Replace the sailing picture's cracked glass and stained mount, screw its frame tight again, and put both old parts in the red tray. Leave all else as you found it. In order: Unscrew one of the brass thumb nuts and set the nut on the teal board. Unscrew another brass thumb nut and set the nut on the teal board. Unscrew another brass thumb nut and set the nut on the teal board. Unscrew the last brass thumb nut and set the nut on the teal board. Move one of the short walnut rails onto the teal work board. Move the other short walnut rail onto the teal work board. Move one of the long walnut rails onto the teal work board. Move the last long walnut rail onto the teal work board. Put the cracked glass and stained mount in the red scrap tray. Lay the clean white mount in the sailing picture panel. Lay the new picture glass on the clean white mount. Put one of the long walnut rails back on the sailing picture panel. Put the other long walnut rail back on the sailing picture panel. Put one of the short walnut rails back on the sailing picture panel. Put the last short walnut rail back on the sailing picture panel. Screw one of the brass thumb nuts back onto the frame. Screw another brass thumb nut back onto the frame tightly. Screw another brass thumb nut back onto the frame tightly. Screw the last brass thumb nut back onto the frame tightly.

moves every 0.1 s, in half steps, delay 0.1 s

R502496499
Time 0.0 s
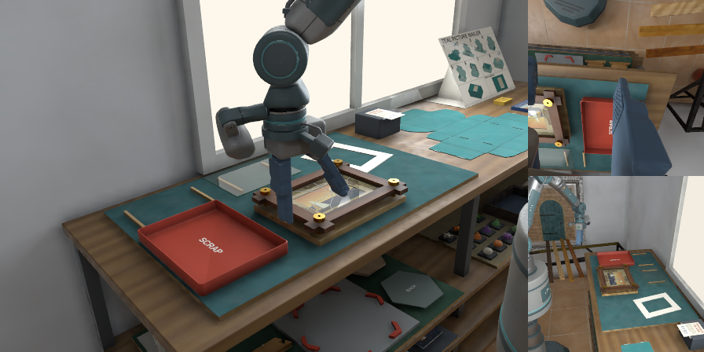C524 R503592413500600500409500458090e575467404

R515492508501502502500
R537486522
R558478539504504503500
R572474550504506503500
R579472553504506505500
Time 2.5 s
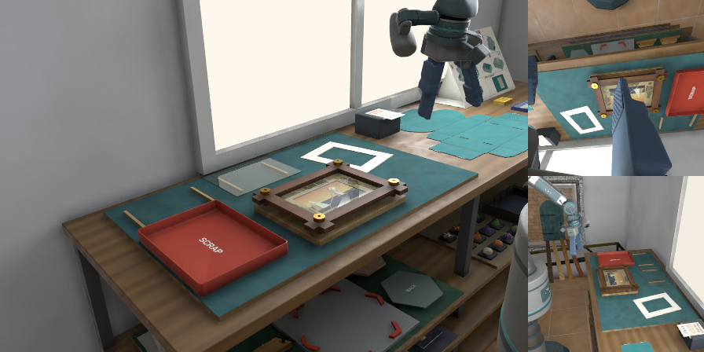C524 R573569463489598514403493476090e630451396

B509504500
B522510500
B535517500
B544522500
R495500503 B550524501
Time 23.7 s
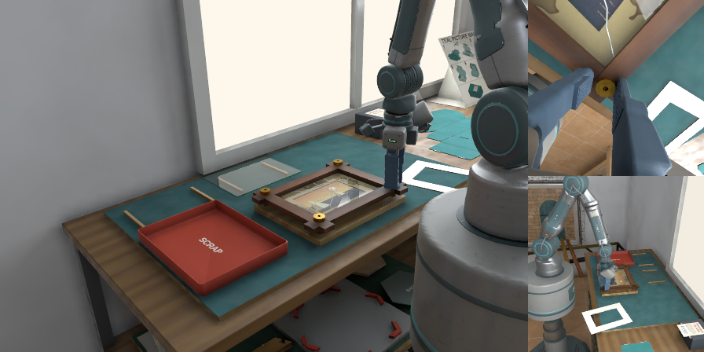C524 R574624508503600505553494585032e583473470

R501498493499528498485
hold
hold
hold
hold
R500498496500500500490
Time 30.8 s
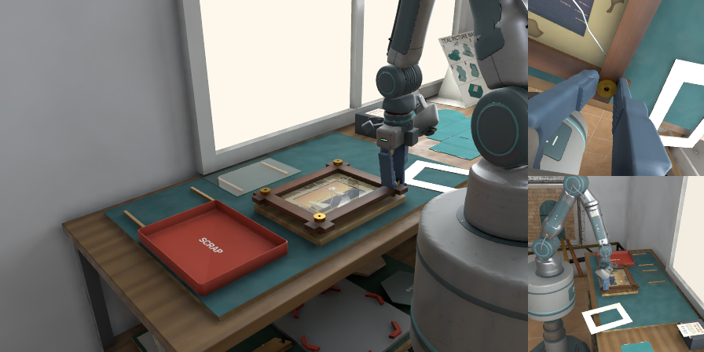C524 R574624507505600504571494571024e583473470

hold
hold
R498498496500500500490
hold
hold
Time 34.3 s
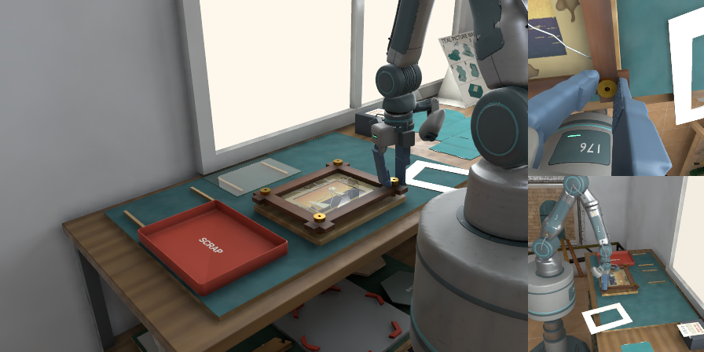C524 R575624505506600501596494527031e583473470

R500496500
hold
hold
R504498498
R505498496500520500500
R502498490500562500500
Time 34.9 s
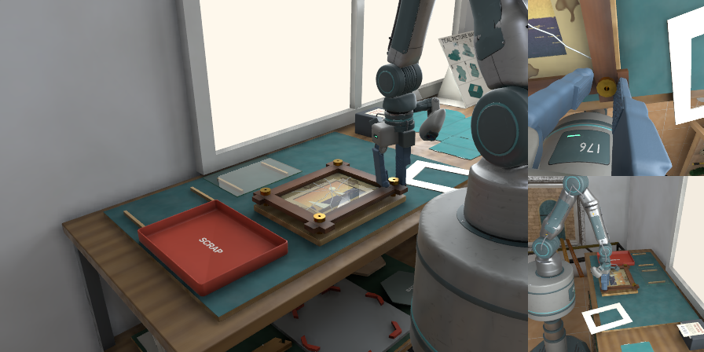C524 R575624506506600501596494526032e583473470

R500498487502596499500
R498498486501608497500
R495498485500608500500
R493498486500608500500
R492498488500608500500
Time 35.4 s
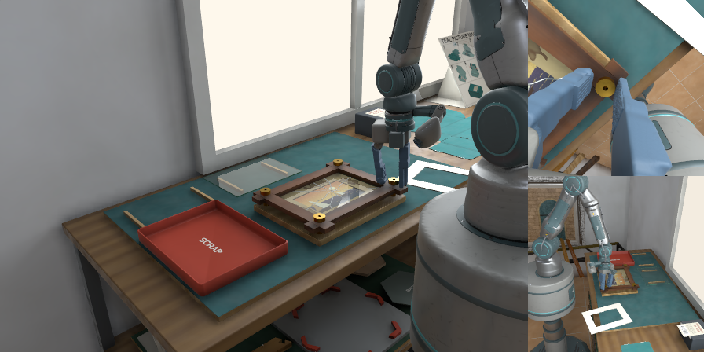C524 R575624503505600497585494448032e583473470

R487498491500608500500
R486498493500608500500
R487498495501608502500
R488498499501608502500
R487498502500606500500
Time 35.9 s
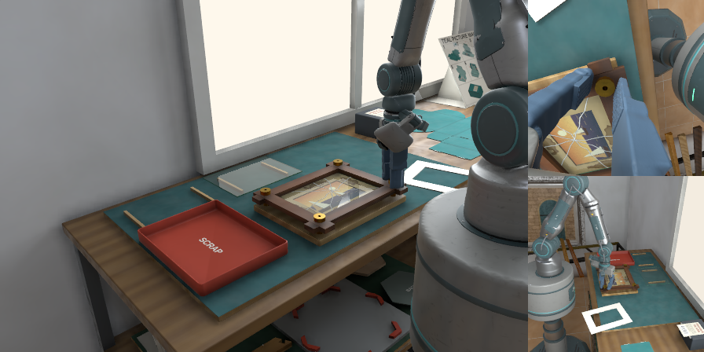C524 R572624501500600494500494400032e583473470

R486498504500606500500
R487498506500608500500
R493498508502608499500
R494498512502608499500
R496498511500608500500
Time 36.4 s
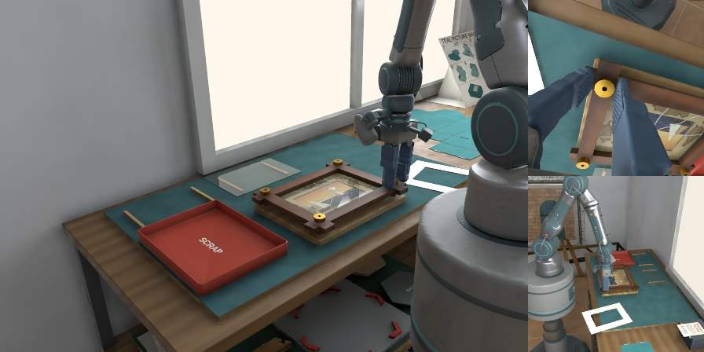C524 R569624503495600497415494448032e583473470

R499498512500608500500
R502498510502586499496
R502498504503544501500
R504498498501512502485
hold
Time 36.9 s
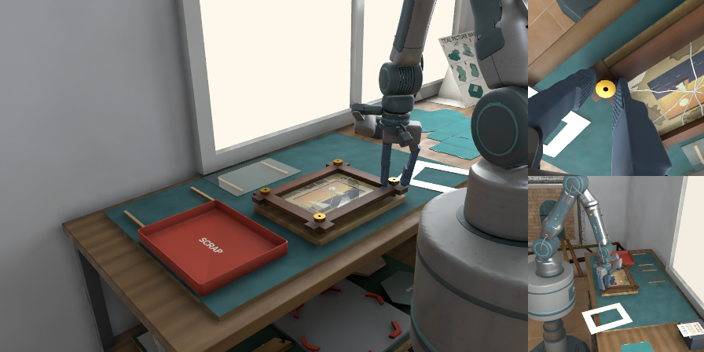C524 R568624506494600502403494525028e583473470

hold
hold
hold
R502498499501500497490
hold
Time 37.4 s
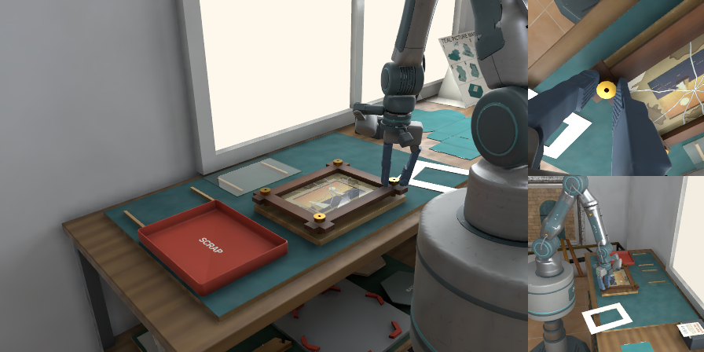C524 R569624505493600502404493526024e584473470

hold
hold
R501498493500454500500
R501498488500408500500
R503498488500392500500
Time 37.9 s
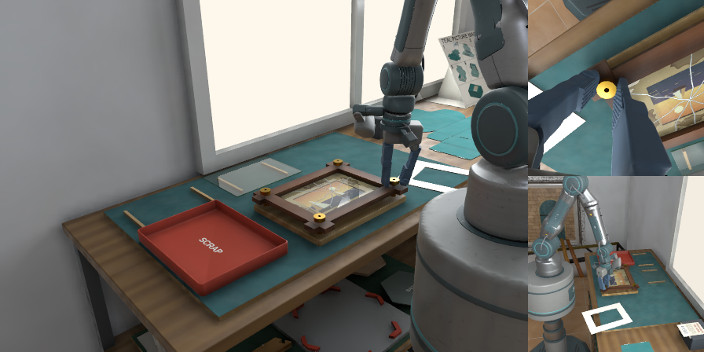C524 R569624505494600501400494503024e583473470

R505498487500392500500
R506498488500392500500
R508498489498392501500
R509498491498392501500
R510498493500392500500
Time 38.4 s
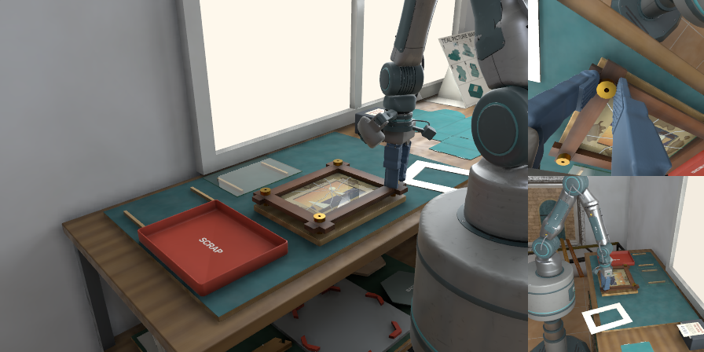C524 R570624502496600495445494417024e583473470

R511498495500392500500
R510498498498392501500
R511498499498390501500
R509498500499390498500
R508498503499392498500
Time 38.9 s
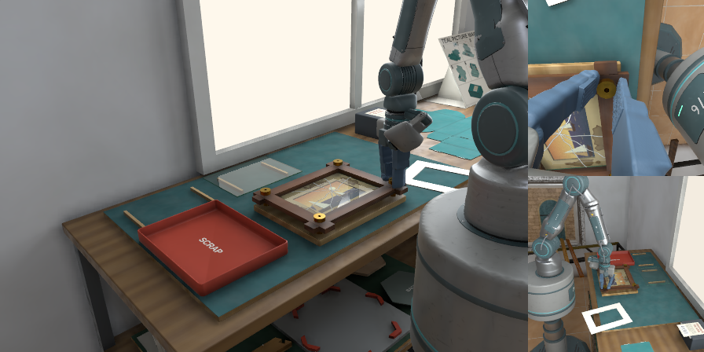C524 R573624502502600494542494410024e583473470

R506498504500392500500
R505498506500392500500
R503498507500392500500
R501498506500392500500
R501496506500400500500
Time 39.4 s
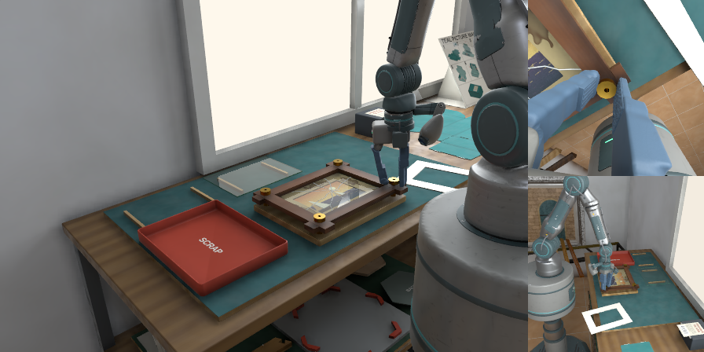C524 R575624505506600499599494488024e583473470

R501492502500436500500
R501488497
R500486496
R500486496
R499490498
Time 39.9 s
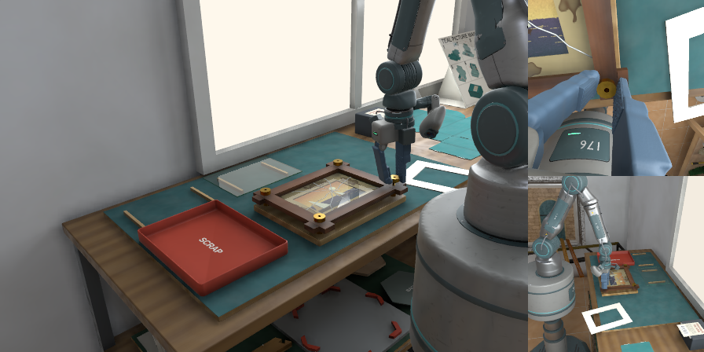C524 R575622506506600501596494526024e583472468

hold
hold
R501496497
R501494497
R499482503500510500500
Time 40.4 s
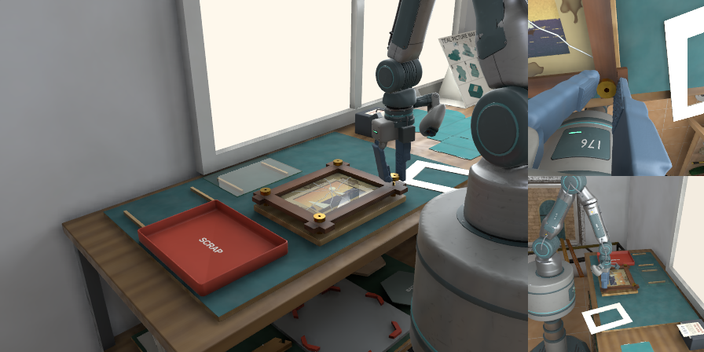C524 R575621505506600501596494526024e584471467

R499470512500524500500
R497474521500556500500
R495486527500588500500
R493496532499604498500
R493498537500606500500
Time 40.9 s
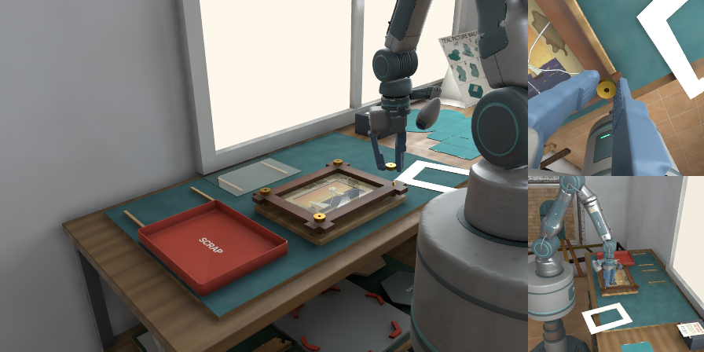C524 R574617511506600498597494476024e584471466

R495498536502604499500
R494498534502604499500
R492498535502606499500
R493498537503606501500
R492498535501606502500
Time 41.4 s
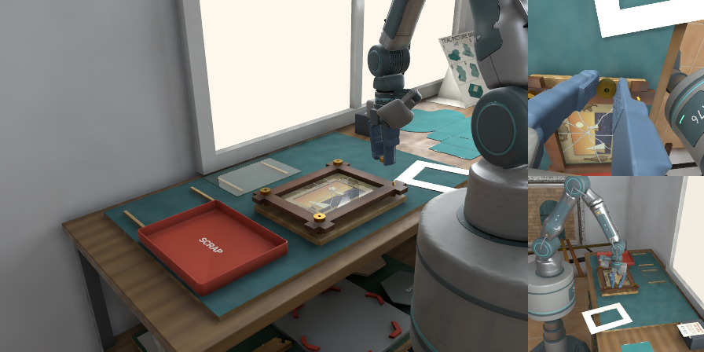C524 R572617521502600494532493406024e584474473

R492498535501604502500
R491498537502604499500
R492500535502604499500
R494508529500592500500
R496518524503574501500
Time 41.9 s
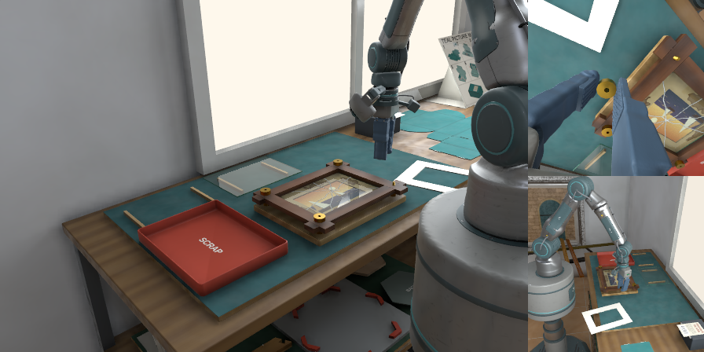C524 R570617531496600495440494420024e585478478

R497544512502542499500
R497566504
R498570501
R499558498501500502500
R500538496
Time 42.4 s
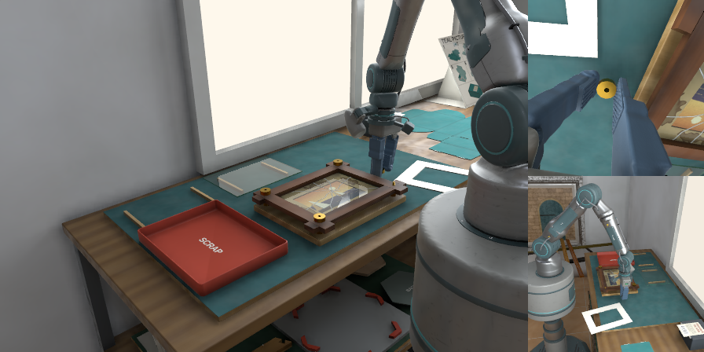C524 R569632534495600496421494439024e583486488

R500522496
R501510497
hold
hold
R501504497500500500510
hold
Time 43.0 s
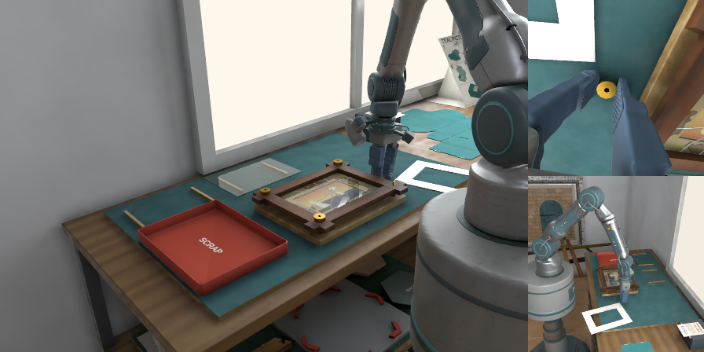C524 R569636534494600496421493439024e583489492

R498502496
hold
hold
hold
R498502496500500500504
R498500496
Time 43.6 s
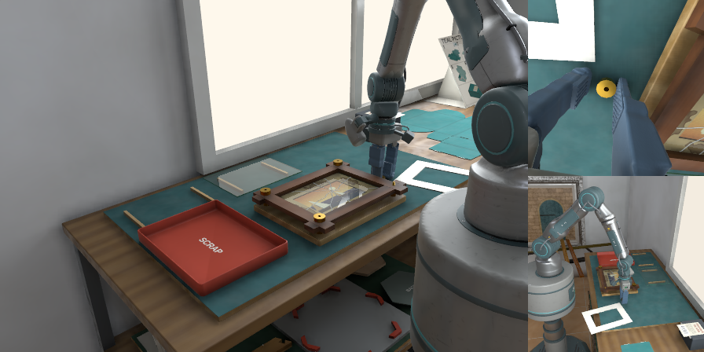C524 R569636534494600496421493439034e583489492

R497484495
R497458495
R498432496
R499414498
R486422480500516500500
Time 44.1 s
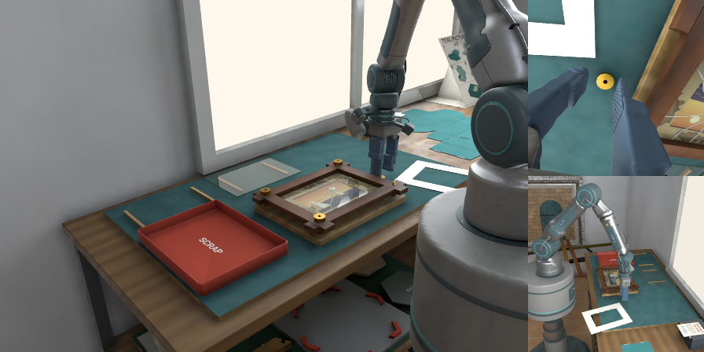C524 R569628534494600496421493439038e584484486

R463446449499546498500
R442472424499570498500
R432488413500580500500
R429496407500584500500
R429498406500586500500
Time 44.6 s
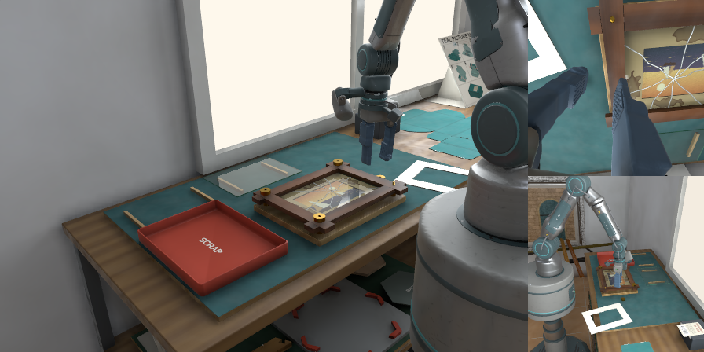C524 R558616520494600499402494480038e580474470

R430500405500586500500
R431498406501584502500
R433498410501582502500
R436498413499580503500
R436500413499580503500
